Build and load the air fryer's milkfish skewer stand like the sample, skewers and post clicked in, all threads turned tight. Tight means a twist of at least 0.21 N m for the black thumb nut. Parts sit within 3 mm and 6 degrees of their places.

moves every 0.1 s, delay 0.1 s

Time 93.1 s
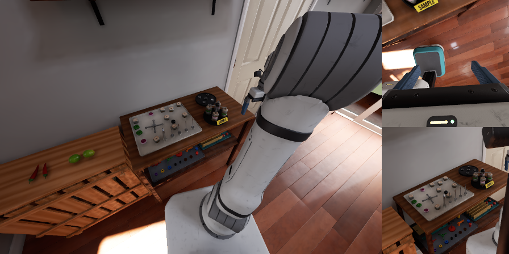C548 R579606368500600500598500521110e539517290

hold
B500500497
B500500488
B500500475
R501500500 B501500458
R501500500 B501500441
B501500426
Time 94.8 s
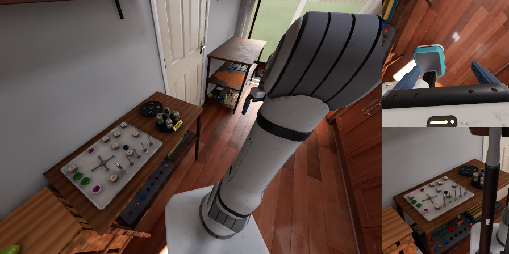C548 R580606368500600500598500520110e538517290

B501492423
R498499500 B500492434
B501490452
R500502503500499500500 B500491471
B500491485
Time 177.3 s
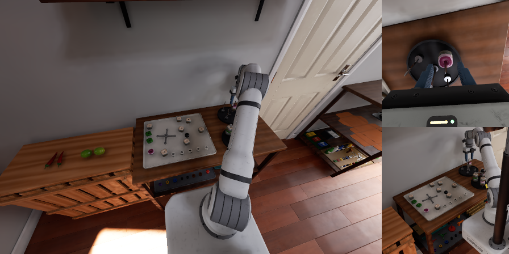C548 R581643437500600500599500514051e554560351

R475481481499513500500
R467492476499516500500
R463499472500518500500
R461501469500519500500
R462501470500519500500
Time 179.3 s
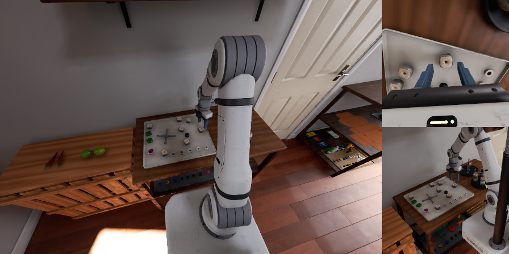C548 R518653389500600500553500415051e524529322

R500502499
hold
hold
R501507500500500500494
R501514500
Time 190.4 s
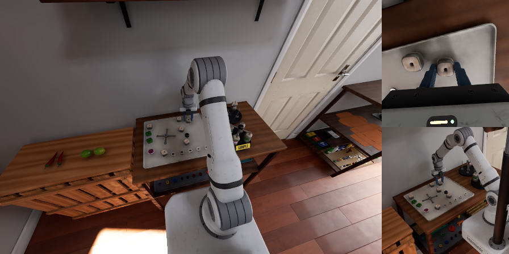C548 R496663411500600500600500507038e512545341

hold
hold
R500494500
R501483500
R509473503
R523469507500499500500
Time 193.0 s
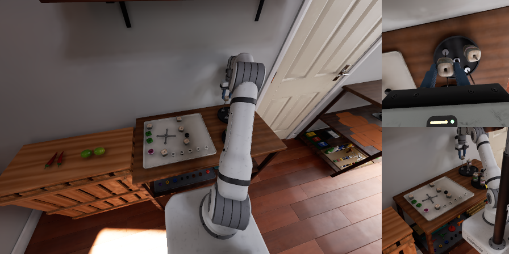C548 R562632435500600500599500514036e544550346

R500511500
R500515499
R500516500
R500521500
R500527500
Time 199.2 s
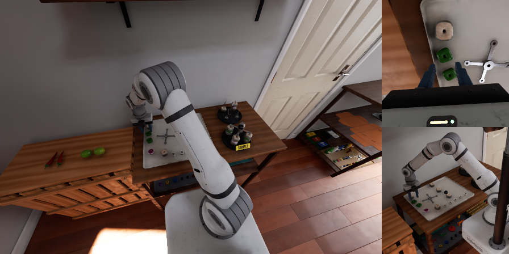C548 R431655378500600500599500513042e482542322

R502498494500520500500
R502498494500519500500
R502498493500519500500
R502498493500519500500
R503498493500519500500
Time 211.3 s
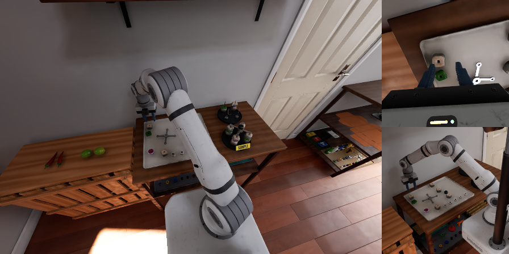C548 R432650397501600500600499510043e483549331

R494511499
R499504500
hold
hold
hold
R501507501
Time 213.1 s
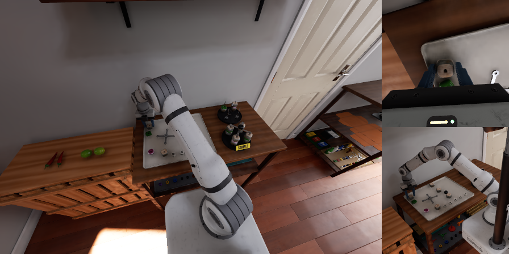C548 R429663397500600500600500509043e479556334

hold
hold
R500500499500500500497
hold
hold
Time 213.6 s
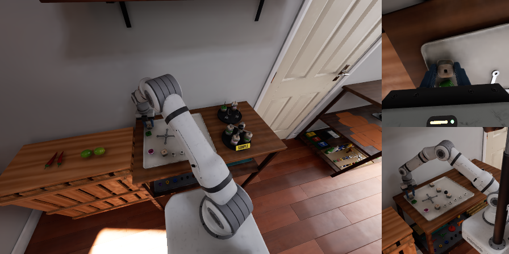C548 R429663397500600500600500509037e478556334

R500500500500500500497
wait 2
R501493500
R502482501
R512473504
R529473508
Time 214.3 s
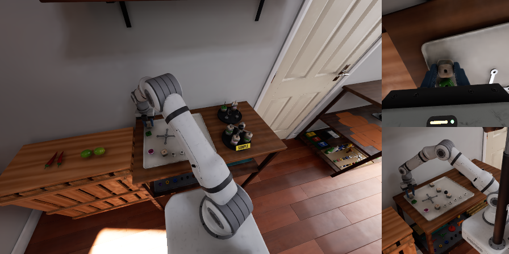C548 R429659397500600500600500509035e480553333

R545478513
R553484515500499500500
R555487516
R556488516
R556488517
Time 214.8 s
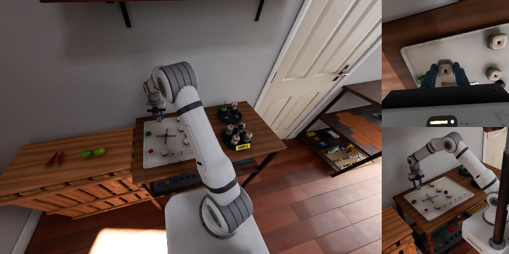C548 R450650403499600500600501510035e492546333

R556488516500499499500
R556488516
R556488516
R556488516
R556488516500499500500
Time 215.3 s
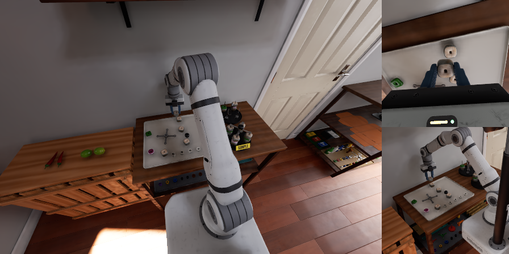C548 R478644411500600500599500511035e506541334

R555488517
R556488517
R555488516
R556488516500499499500
R556488516
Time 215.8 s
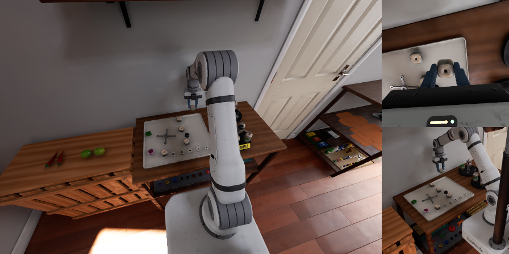C548 R506638419500600500599500512035e519539336

R556488517500499500500
R555488516
R555488516
R556488517501499499500
R556488517
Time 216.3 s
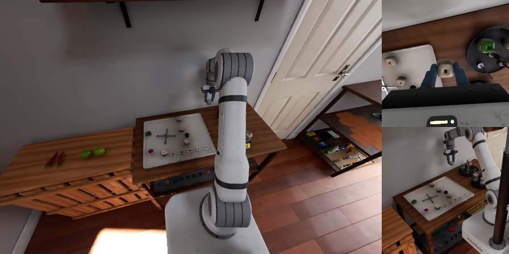C548 R534632427499600500599501513035e531542340

R554490515500499500500
R550492514
R540500512
R524510507
R509514503
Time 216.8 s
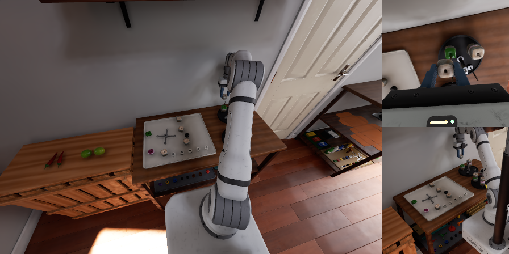C548 R559628435499600500599501514035e543550345

hold
R500502500
hold
hold
R499505499
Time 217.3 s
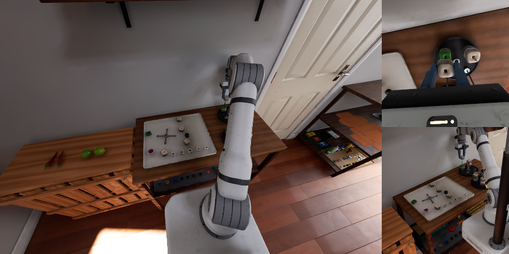C548 R562632436500600500599500514035e544551347

R499510499
R500514499
R500515500
R500518499
R500521500
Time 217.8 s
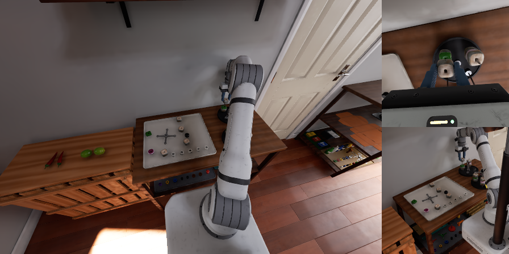C548 R562638435500600500599500514035e544552347

R500520500
R500517500
R500513499
R500509500
R500504500
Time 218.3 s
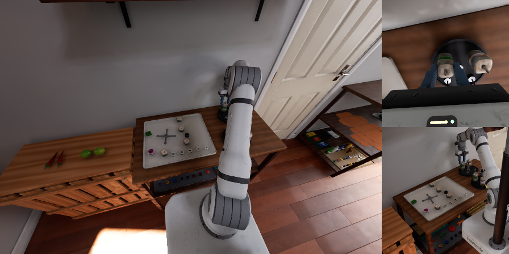C548 R562647435500600500599500514035e545555349

R500501500
hold
hold
R500499500500500500516
hold
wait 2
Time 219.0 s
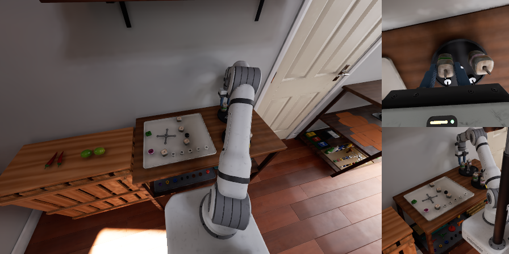C548 R562647435500600500599500514042e545555350

R500500500
hold
R500494500
R500483500
R494472498
R483467495
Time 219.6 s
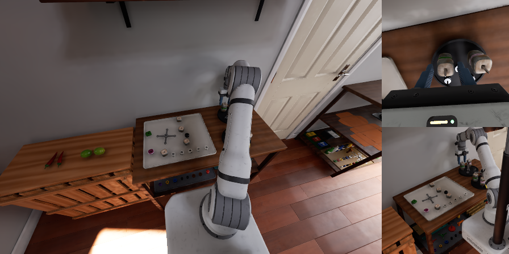C548 R562645435500600500599500514051e545555349

R468475491
R456491488
R448506486
R445511485
R445511485
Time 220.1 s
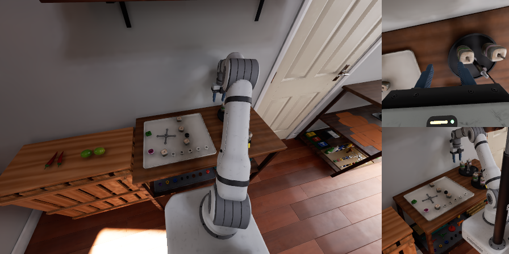C548 R545636431500600500599500514051e536547344

R446511486
R446512486500499500500
R446511486
R445510485
R446511485
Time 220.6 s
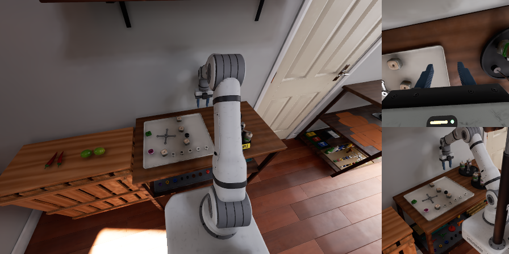C548 R515643423500600500599500515051e521542340

R446512485
R446511486
R446511486
R449511487
R460513489
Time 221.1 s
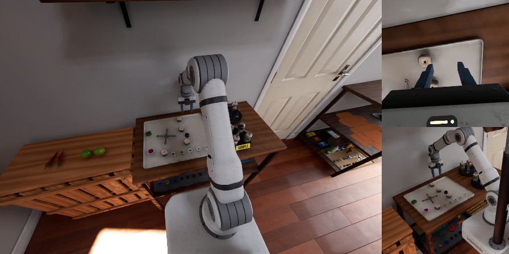C548 R488649416500600500599500515051e509544338

R476515493
R490514497
R497508499
hold
hold
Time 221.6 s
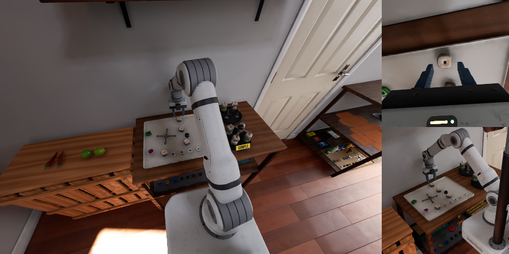C548 R479654414500600500599500515051e505546339

hold
R500507501500500500494
R500514501500501500500
R500517500
R500515500
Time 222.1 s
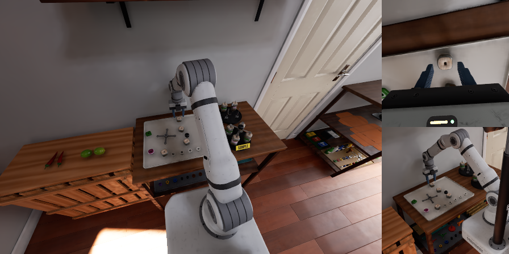C548 R479657414500600500599500515051e504547340

R500513500
R500511500
R500507500
hold
hold
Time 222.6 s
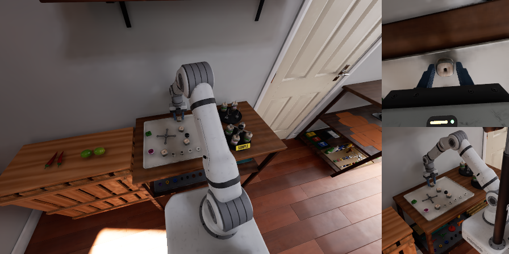C548 R479663414500600500599500514045e504550342

hold
R500499500500500500497
R500499500500500500496
hold
R500500499500500500497
hold
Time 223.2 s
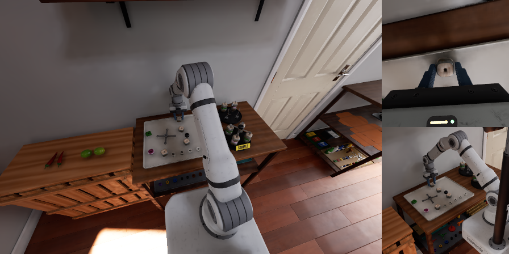C548 R479663414500600500599500514038e504550342

R500500500500500500497
hold
R500500500
R501494499
R501483499
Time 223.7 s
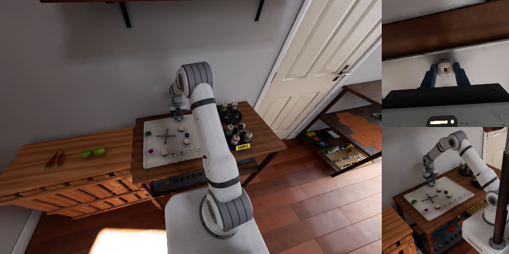C548 R479662414500600500599500514036e504549342

R510474500
R525471501
R541475502
R550479503
R554483502
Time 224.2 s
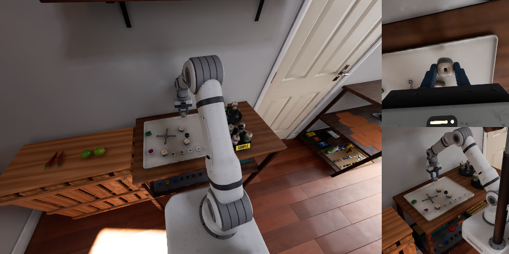C548 R493650415500600500599500514036e512542338

R554484502
R554484502
R554485502
R554484502
R554484502
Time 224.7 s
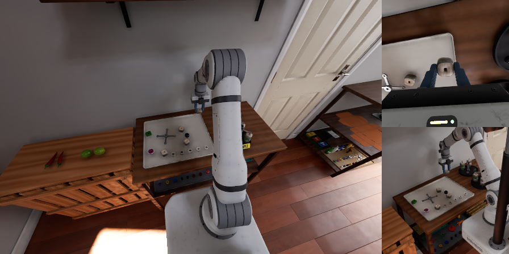C548 R517643415500600500599500514036e523538335

R554484502
R554484502
R554484502
R553484502
R553485502
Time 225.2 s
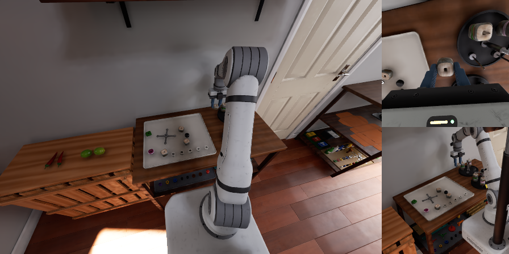C548 R547635416500600500599500514036e537536333

R554486503
R555488502
R555489502
R553491502
R549495502
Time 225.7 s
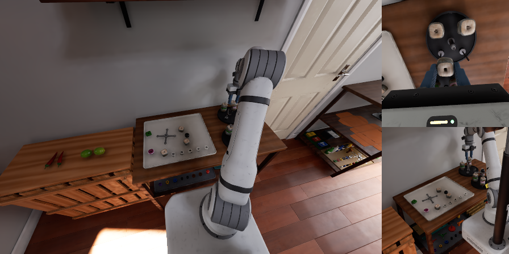C548 R571629417500600500599500514036e546538333

R537503502
R521511501
R508513500
R501508500
hold
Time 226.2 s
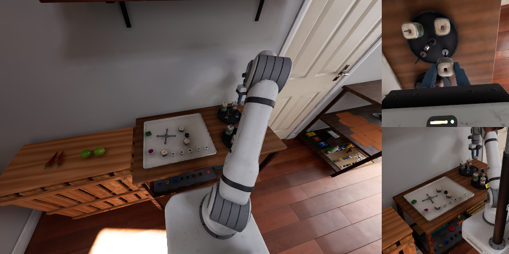C548 R585632418500600500599500514036e554543335

hold
R500500500
R500501500
R500505499
R500511499
R500514500
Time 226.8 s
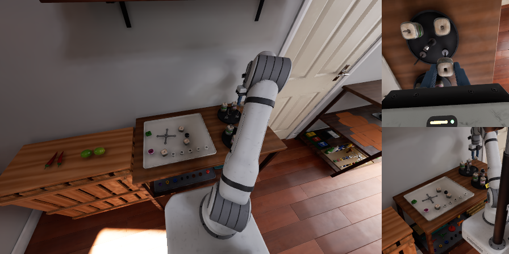C548 R584633418500600500599500514036e553543336

R500516500
R500520500
R500526500
R500531500
R500532500
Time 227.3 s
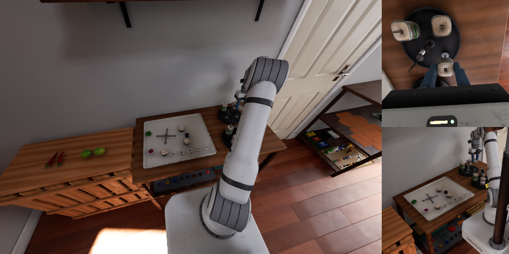C548 R585643418500600500599500514036e554545338

R500528500
R500522500
R500515500
R500510500
R500505500
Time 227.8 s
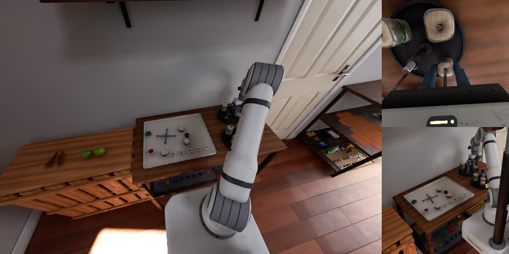C548 R584656418500600500599500514036e556550342

R500501500
hold
hold
R500501500500499500513
hold
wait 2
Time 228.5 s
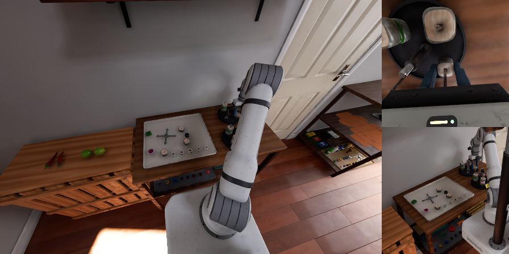C548 R584657418500600500599500515042e556551343

hold
hold
R500493500
R500482500
R500467500
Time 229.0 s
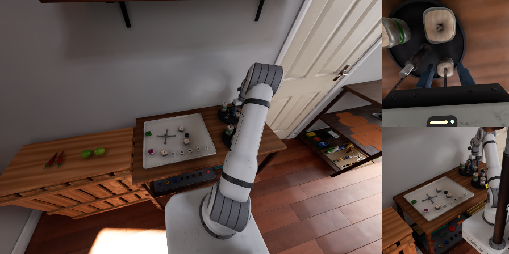C548 R584654418500600500599500515049e556549342

R500454499
R492452498500502500500
R477458494500506500500
R460473490500509500500
R450488488500511500500
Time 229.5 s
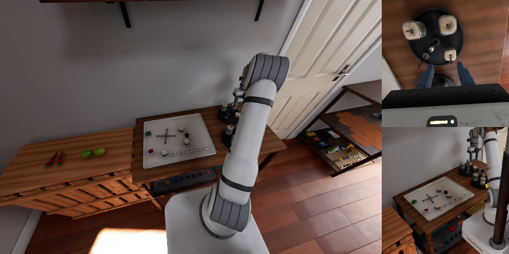C548 R579635417500600500600500510049e552542336

R445500487500512501500
R444505487500513501500
R444506486500513500500
R444507486499513500500
R444508486499513500500
